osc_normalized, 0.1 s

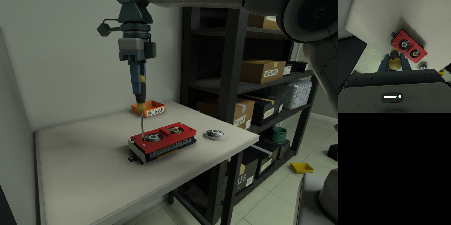R 577 243 228, -1 0 -100, 47 -88 0, 31. Base. Camera 229 559 332, 58 -74 -35, -78 -62 0

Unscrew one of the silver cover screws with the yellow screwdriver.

[0.000, 0.000, 0.000, 0.000, 0.000, 0.000, 0.99, 0.000, 0.000, 0.000]
